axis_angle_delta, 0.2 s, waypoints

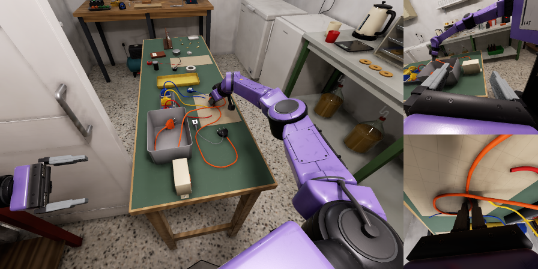R 752 -437 20, 56 11 -82, -19 98 0, 11. L 446 128 191, -19 -97 -17, -88 24 -40, 94. Base. Camera 118 -36 592, 59 -31 -74, -47 -88 0

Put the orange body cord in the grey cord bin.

right position: 0.1 0.0 -0.4; rotation: -0.71 0.62 0.34 0.1; gripper: 0.0
left position: 0.1 -0.1 0.0; rotation: 0.50 0.87 0.00 0.1
base: 0.0 0.0 0.0
